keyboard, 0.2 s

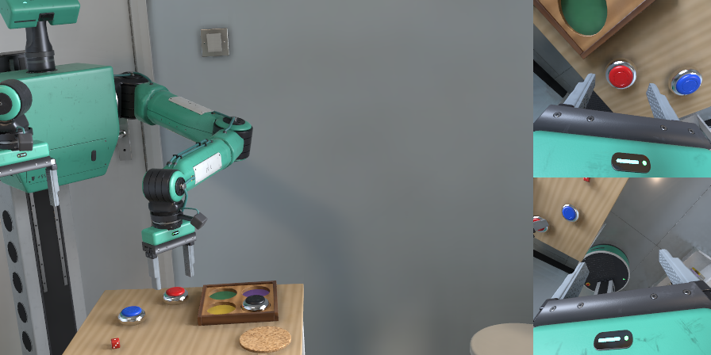R -490 393 1356, 0 100 0, -75 0 -66, 110. L -242 612 1498, 0 100 0, -71 0 -70, 80. Camera 669, -2 26 97, 100 6 0

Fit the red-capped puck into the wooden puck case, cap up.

L> f11 w1
